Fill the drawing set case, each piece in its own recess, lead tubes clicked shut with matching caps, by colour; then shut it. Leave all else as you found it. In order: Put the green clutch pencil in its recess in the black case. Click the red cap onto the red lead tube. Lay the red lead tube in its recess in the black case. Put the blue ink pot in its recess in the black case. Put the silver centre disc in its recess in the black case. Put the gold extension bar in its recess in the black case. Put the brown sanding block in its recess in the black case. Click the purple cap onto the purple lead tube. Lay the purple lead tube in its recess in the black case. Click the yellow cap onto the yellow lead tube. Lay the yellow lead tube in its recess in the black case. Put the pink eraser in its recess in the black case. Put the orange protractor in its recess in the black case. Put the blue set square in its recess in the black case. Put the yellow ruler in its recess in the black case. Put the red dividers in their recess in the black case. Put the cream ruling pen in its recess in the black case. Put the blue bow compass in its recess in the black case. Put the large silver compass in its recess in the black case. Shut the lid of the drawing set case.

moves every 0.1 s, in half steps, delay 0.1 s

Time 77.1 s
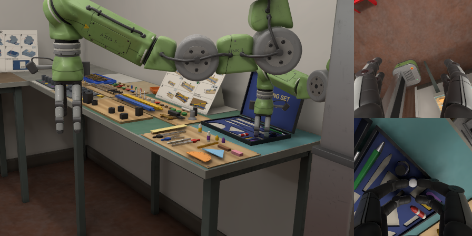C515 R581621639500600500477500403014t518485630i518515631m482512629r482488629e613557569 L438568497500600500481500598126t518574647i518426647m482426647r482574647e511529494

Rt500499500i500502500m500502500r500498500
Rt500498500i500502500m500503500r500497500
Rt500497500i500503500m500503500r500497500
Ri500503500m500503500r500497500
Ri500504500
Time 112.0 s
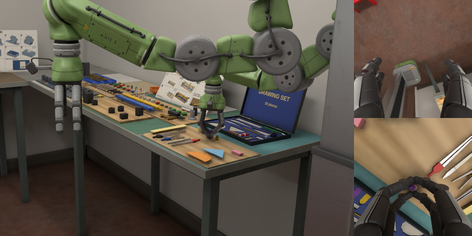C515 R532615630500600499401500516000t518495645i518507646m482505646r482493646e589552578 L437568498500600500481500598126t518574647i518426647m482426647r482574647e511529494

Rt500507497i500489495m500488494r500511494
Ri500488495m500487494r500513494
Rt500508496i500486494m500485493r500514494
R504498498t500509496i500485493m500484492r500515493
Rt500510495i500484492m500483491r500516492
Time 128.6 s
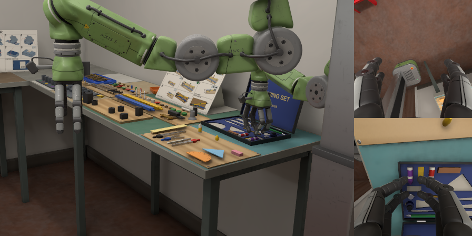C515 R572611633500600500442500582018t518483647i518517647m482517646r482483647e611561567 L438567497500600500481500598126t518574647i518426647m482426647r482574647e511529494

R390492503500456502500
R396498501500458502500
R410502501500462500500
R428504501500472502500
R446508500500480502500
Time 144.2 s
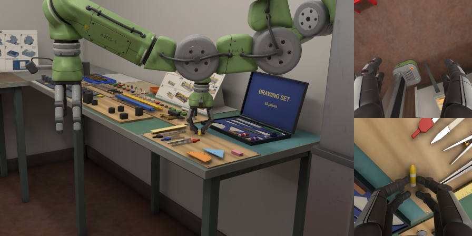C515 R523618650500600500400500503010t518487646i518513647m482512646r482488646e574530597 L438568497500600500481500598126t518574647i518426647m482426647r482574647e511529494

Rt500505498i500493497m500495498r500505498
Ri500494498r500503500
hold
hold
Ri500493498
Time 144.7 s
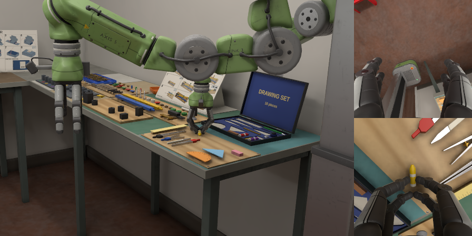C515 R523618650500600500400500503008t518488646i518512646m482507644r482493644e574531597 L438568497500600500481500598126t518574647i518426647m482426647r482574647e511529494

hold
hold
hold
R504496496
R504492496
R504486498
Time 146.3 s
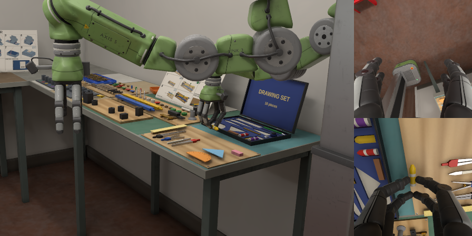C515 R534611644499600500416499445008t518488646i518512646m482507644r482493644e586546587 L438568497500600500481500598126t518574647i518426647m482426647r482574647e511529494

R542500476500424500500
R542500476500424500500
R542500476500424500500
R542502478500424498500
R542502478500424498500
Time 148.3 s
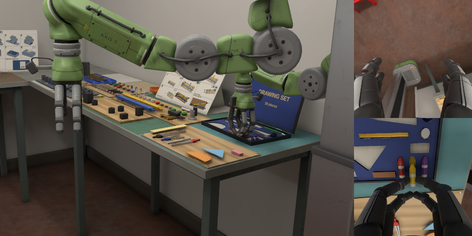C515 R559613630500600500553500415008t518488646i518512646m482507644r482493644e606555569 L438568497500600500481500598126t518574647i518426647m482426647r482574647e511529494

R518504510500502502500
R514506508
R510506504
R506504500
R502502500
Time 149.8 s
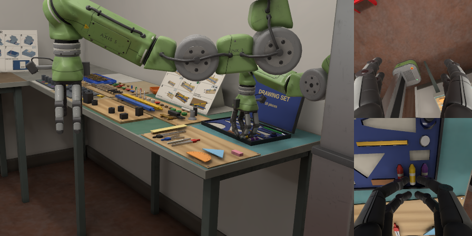C515 R562616632500600500552500415015t518485646i518515647m482511645r482488645e607556569 L438568497500600500481500598126t518574647i518426647m482426647r482574647e511529494

Rr500497501
hold
hold
hold
Rm500501500
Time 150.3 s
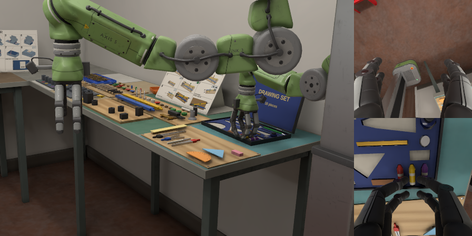C515 R562616632500600500552500415016t518484646i518516647m482516646r482484646e607556569 L438568497500600500481500598126t518574647i518426647m482426647r482574647e511529494

R502500500
Re496486504
hold
R502498500
hold
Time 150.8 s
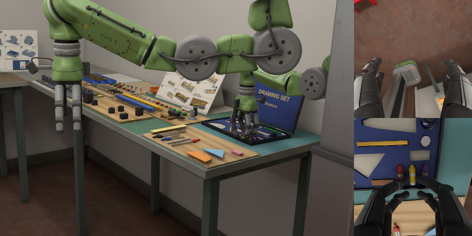C515 R562616632500600500552500415016t518484646i518516647m482517646r482484646e607555569 L438568497500600500481500598126t518574647i518426647m482426647r482574647e511529494

R500496500
R500484498
R500472494500504500500t500497500i500503500m500503500r500497500
R500468484500518500500t500491500i500509500m500508500r500491500
R498474474500538500500t500486500i500514500m500514500r500486500
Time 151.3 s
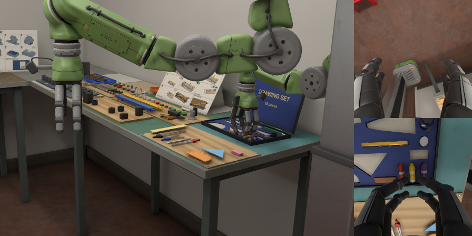C515 R562612631500600500550500413019t518483646i518517647m482518646r482483646e607555569 L438568497500600500481500598126t518574647i518426647m482426647r482574647e511529494

R498484470500556500500
R498490470500568500500
R498494472498574500500m500503500
R496496472498574500500
R496498472498574500500
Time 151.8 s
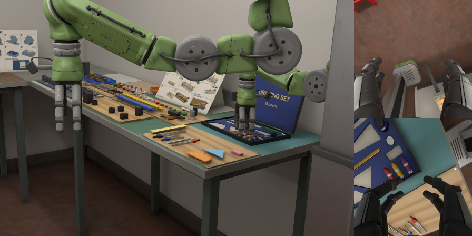C515 R561609624500600500498500400045t518470646i518530647m482530646r482470647e609556565 L438568497500600500481500598126t518574647i518426647m482426647r482574647e511529494

R498500472500574500500
R498500470500576500500
R496500470500576500500
R496500472500574500500
R496502470498574500500
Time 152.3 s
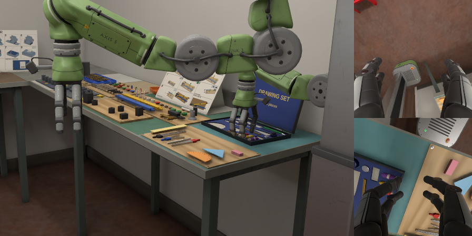C515 R559609617500600501437501422045t518470646i518530647m482530646r482470647e610559561 L438568497500600500481500598126t518574647i518426647m482426647r482574647e511529494

R498500470498574502500
R498500472500574502500
R498500472500576500500
R498500472500576500500
R496500472500574500500
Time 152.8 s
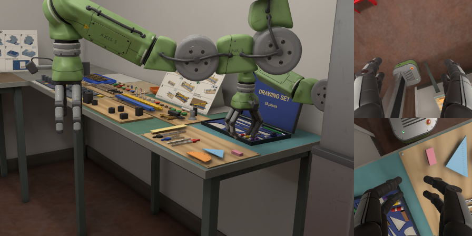C515 R558609610500600500403500477045t518470646i518530647m482530646r482470647e612561557 L438568497500600500481500598126t518574647i518426647m482426647r482574647e511529494

R496502472500574500500
R496502472498574500500
R498502472498574502500
R498500472500572502500
R498502472500568500500
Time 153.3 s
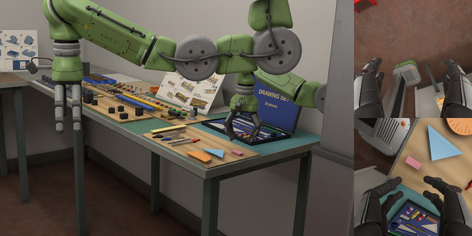C515 R556610602500600500409500541045t518470646i518530647m482530646r482470646e614563554 L438568497500600500481500598126t518574647i518426647m482426647r482574647e511529494

R498502476500560500500
R498502480500552500500
R500504480500542500500
R498508480500532502500
R500512484
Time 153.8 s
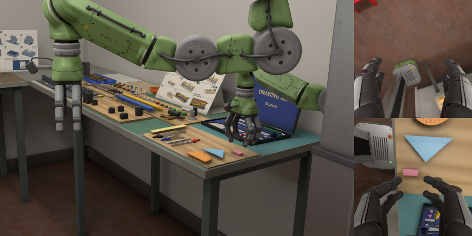C515 R555610597500600501438500578045t518470646i518530647m482530646r482470646e616564552 L438568497500600500481500598126t518574647i518426647m482426647r482574647e511529494

R502512490500506500500
R502508494
hold
hold
hold
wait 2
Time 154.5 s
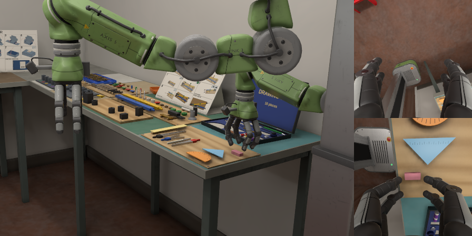C515 R555613595500600500442500581045t518470646i518530647m482530647r482470647e617565551 L438568497500600500481500598126t518574647i518426647m482426647r482574647e511529494

hold
R502508500
R504518500498500502500
R504524500
R502520500
R502514500
R502510500
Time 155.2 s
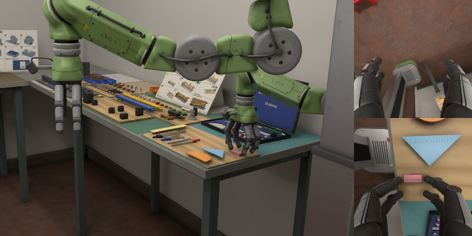C515 R555617595500600499442500581045t518470646i518530647m482530646r482470646e617566551 L438568497500600500481500598126t518574647i518426647m482426647r482574647e511529494

hold
hold
hold
Rt500505500i500495500m500495500r500505500
hold
Ri500495500r500505500
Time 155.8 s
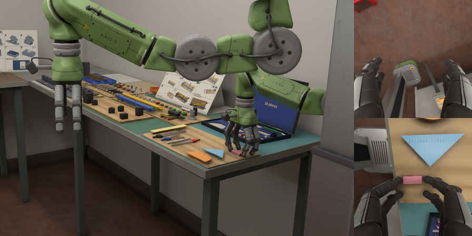C515 R555618595500600500442500581044t518470646i518530647m482530646r482470646e617566551 L438568497500600500481500598126t518574647i518426647m482426647r482574647e511529494

Ri500497499
Rt500504499i500493498m500494499r500505499
hold
Rt500506499i500492499m500494499r500506499
Rr500504499
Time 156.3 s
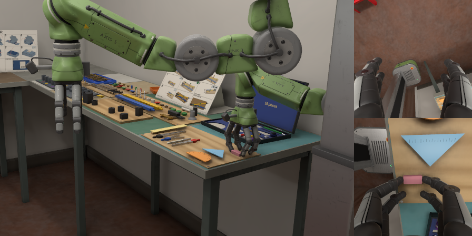C515 R555618595500600500442500581037t518474647i518526646m482522646r482477646e617566550 L438568497500600500481500598126t518574647i518426647m482426647r482574647e511529494

hold
hold
R502498498t500504499i500495499m500501500r500498501
R502494498t500503499i500496499m500503500r500497501
R502488500
R504482502t500502499i500497499m500503500r500497500
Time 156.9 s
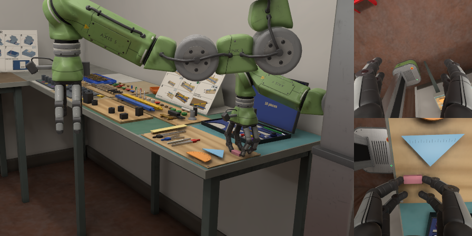C515 R555618595500600500442500581036t518474647i518526647m482520645r482479646e617566550 L438568497500600500481500598126t518574647i518426647m482426647r482574647e511529494

R508472508t500504499i500494499m500499500r500501500
R514466522t500505499i500492498m500497500r500503499
R528472548500502500500t500506499
R543486572i500492498m500497499r500503499
R553496592500504498500
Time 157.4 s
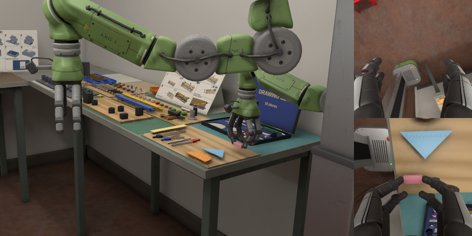C515 R558611600499600500442500581036t518474647i518526647m482520645r482480645e616565552 L438568497500600500481500598126t518574647i518426647m482426647r482574647e511529494

R557498600502506498500t500505499i500493498m500501500r500499500
R557500598502506500500t500504499i500494499m500502501r500498501
R555500592502504500500t500503499i500495499m500503501r500497501
R549502582502504500500i500496499m500503501r500497501
R541502568502504498500
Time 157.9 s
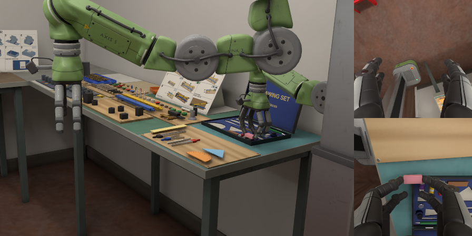C515 R571611623500600499445500584036t518474647i518526647m482520646r482480646e614563561 L438568497500600500481500598126t518574647i518426647m482426647r482574647e511529494

R532504554i500495499m500501500r500499500
R526504542502502500500t500505499i500492498m500497499r500503499
R518508526t500506499
R510508514i500491498r500504499
R506506504
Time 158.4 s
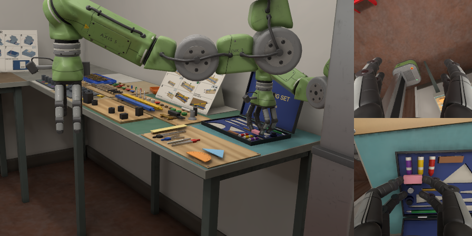C515 R579613637500600500447500585036t518474647i518526647m482520645r482480645e612562568 L438568497500600500481500598126t518574647i518426647m482426647r482574647e511529494

Ri500493498r500499500
Rt500504499i500494499m500502501
Rt500503499i500495499r500497501
Ri500496499m500503501r500497501
Rm500503500r500497501
Rt500503499
Ri500495499m500501500r500499500
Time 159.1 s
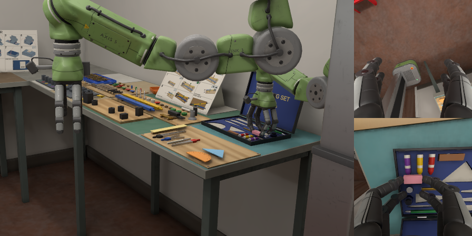C515 R579613637500600500447500585037t518474647i518527647m482522646r482478646e613562568 L438568497500600500481500598126t518574647i518426647m482426647r482574647e511529494

Rt500505499i500492498m500497499r500503499
Rt500506499i500491498m500496499r500504499
Rm500496499r500504499
hold
Ri500493498m500499500r500501500
Rt500504499i500494499m500502501r500498501
Ri500495499m500503501r500497501
Rt500503499i500496499m500503501r500497501
Rr500497500
Rt500502499m500502500
R502500500i500496499r500498500
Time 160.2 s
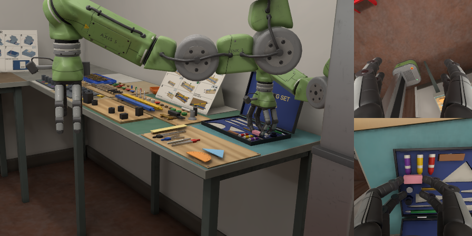C515 R579613637500600500447500585037t518474647i518527647m482522646r482478646e613562568 L438568497500600500481500598126t518574647i518426647m482426647r482574647e511529494

R508502504t500504499i500493499m500499500r500502500
R516504506t500506498i500492498m500496499r500504499
R518504508i500491498
R514506506i500492498r500503499
R508506504t500506499
R504506502
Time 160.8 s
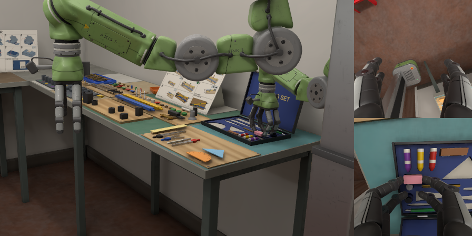C515 R582615639500600500447500585036t518474646i518526647m482519645r482481645e613562569 L438568497500600500481500598126t518574647i518426647m482426647r482574647e511529494

R502504500
Rt500504499i500494499
Rt500501500i500498500
Rt500499500i500501500m500501500r500499500
Rt500499500i500501500m500502500r500498500
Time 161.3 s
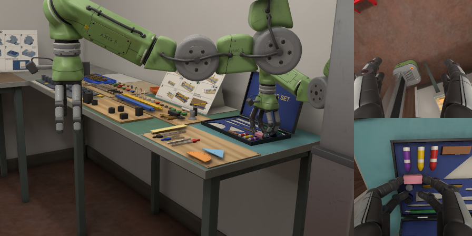C515 R582616639500600500447500585037t518474647i518527647m482519645r482481645e613562569 L438568497500600500481500598126t518574647i518426647m482426647r482574647e511529494

Rt500498499i500502499m500503500r500497500
Rt500497500i500502500m500503500r500497500
Rt500497500i500503500m500504500r500496500
Ri500502500m500507501r500494501
Ri500501500m500507501r500493501
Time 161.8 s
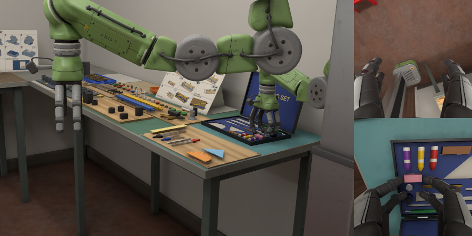C515 R582616639500600500447500585043t518471647i518529647m482522645r482478645e613562569 L438568497500600500481500598126t518574647i518426647m482426647r482574647e511529494

hold
hold
hold
R502486498
R498472496500498500500t500497500i500502500m500503501r500497501
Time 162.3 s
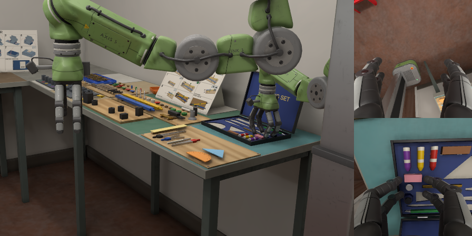C515 R582616639500600500447500585044t518470647i518530647m482529646r482471646e613562569 L438568497500600500481500598126t518574647i518426647m482426647r482574647e511529494

R486460486500486500500i500503500m500504501r500496501
R472456474498472500500
R458460460498454500500
R448466454500440500500
R446474450500436500500r500499500
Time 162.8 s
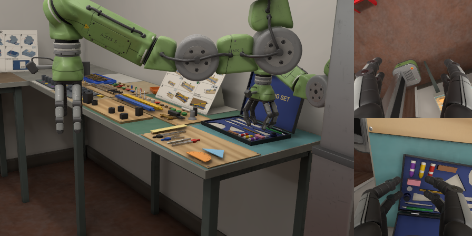C515 R575606633500600500428500570050t518467647i518533647m482532647r482468647e612561568 L438568497500600500481500598126t518574647i518426647m482426647r482574647e511529494

R448476452500440500500
R454480458498446500500
R462484464498454500500
R470486472500464500500
R476490476500472500500e494488494 Le500502500
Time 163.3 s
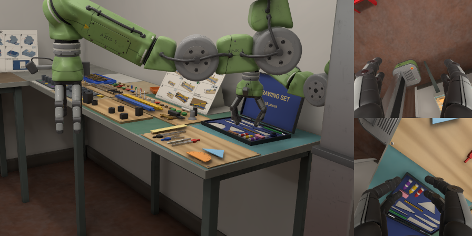C515 R563601623500600500404500529050t518467647i518533647m482532647r482467647e609559565 L438568497500600500481500598126t518574647i518426647m482426647r482574647e511529494

R482492482500480502500
R488494488500490502500
R496498494
R500498498
hold
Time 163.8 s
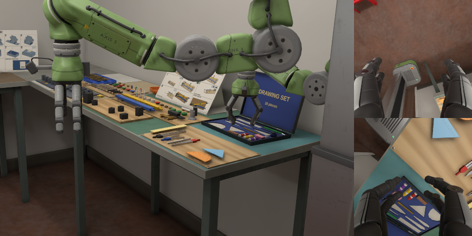C515 R559599619500600501401500517050t518467647i518533647m482532647r482467647e608558563 L438568497500600500481500598126t518574647i518426647m482426647r482574647e511529494

hold
B500499503
B500496513
B500492528
B500487543
B501483555
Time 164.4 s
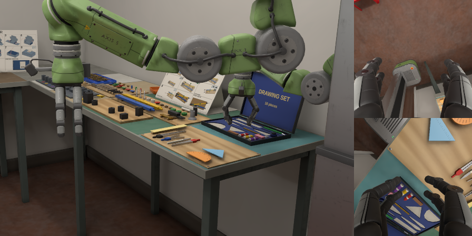C515 R554599619500600501401500512050t518467647i518533647m482532647r482467647e607558565 L440568490500600500476500597126t518574647i518426647m482426647r482574647e512529492

B501480565
B502478572
B502477577
B502477578
B502478577
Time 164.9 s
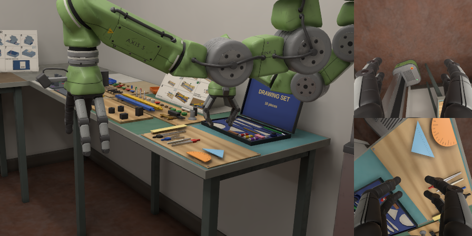C515 R536599613500600500401500487050t518467647i518533647m482532647r482467647e600558573 L456567461500600500453500588126t518574647i518426647m482426647r482574647e525529480

B501479572
B501481565
B501484553
B501488540
B500492526
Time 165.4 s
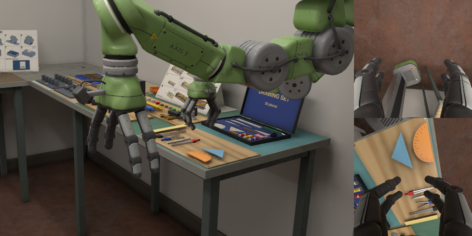C515 R520599603500600500406500465050t518467647i518533647m482532647r482467647e591558579 L476567437500600500434500576126t518574647i518426647m482426647r482574647e540529471

hold
hold
hold
B500500501
hold
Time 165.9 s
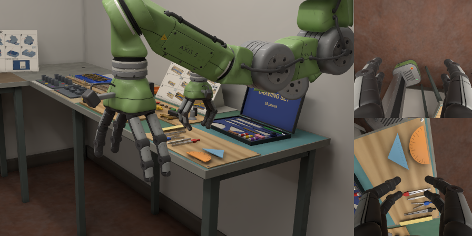C515 R518599602500600500407500462050t518467647i518533647m482532647r482467647e589558580 L479568434500600500432500573126t518574647i518426647m482426647r482574647e543529470

hold
hold
hold
hold
R502486498
R504474494
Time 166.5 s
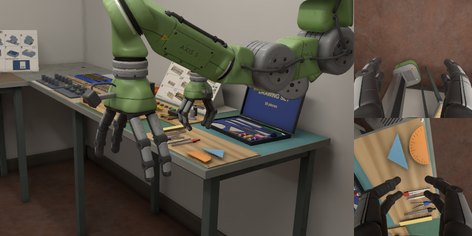C515 R518599602500600500407500462050t518467647i518533647m482532647r482467647e589558580 L480568434500600500432500573126t518574647i518426647m482426647r482574647e543529470

R508478472500492500500
R514494446500484500500
R515516428500476500500
R515536424500472500500
R513550434498476498500
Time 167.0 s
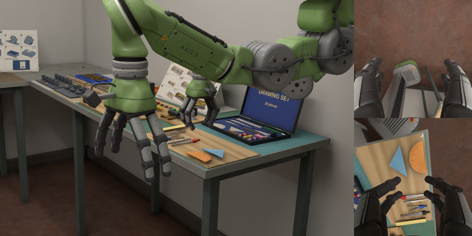C515 R519597592499600501412500453050t518467647i518533647m482532647r482467647e592557578 L480568434500600500432500573126t518574647i518426647m482426647r482574647e543529470

R510552452498482500500
R508548472
R506542488
R504532496
R502520500
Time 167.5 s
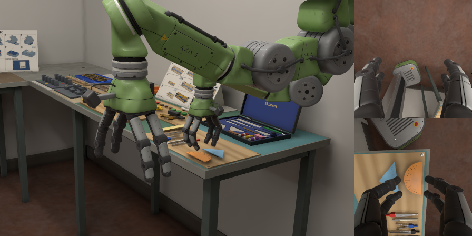C515 R521610581500600500419500442050t518467647i518533647m482532647r482467647e597562575 L480568434500600500432500573126t518574647i518426647m482426647r482574647e543529470

R502508502
hold
hold
R502500500
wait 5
R502508502500498500500
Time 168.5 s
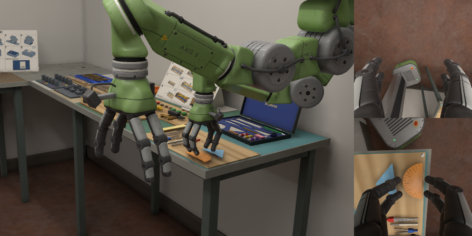C515 R521612581500600500418500442050t518467647i518533647m482532647r482467647e597562575 L480568434500600500432500573126t518574647i518426647m482426647r482574647e543529470

R502518502
R502522502
R502520500
R502514500500500500500
R502508500
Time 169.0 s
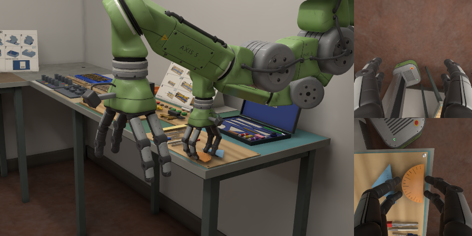C515 R521617581500600500419500441050t518467647i518533647m482532647r482467647e598563575 L480568434500600500432500573126t518574647i518426647m482426647r482574647e543529470

hold
R504502502
hold
Rt500505500i500495500m500494500r500505500
hold
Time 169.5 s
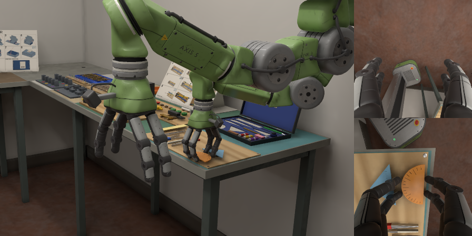C515 R521618581500600500419500441050t518467647i518533647m482532647r482467647e598563575 L480568434500600500432500573126t518574647i518426647m482426647r482574647e543529470

Rt500505500i500495500r500505500
Rt500501499i500497499m500497499r500502499
Rt500505499i500492498m500492498r500508498
hold
hold
Ri500494499r500507499
R502498500
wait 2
R502498500
R502494502
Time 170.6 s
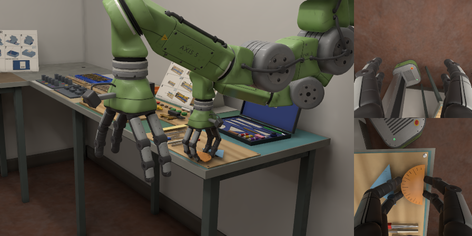C515 R521618581500600500419500441043t518470647i518530647m482529647r482470647e598563575 L480568434500600500432500573126t518574647i518426647m482426647r482574647e543529470

R502488502
R502482502
R504472512
R508466530
R514472562
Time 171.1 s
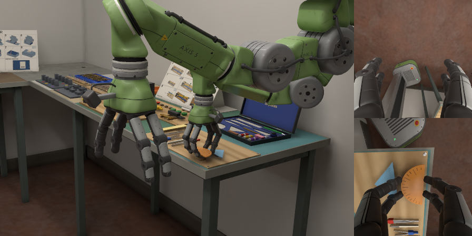C515 R521613583500600500419500441043t518470647i518530647m482529647r482470647e597562575 L480568434500600500432500573126t518574647i518426647m482426647r482574647e543529470

R521486592498502502500
R525496614498504502500
R527500624
R527502628500502502500
R527502628500502502500
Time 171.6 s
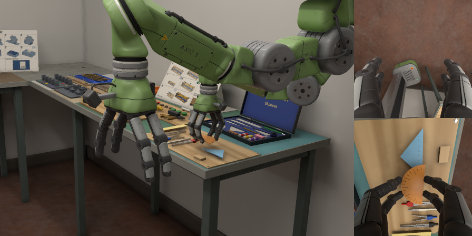C515 R527611608499600498418498443043t518470647i518530647m482529647r482470647e598562579 L480568434500600500432500573126t518574647i518426647m482426647r482574647e543529470

R529504628500504502500
R527502628
R527502628500502502500
R527502626500502502500
R527502624502504504500
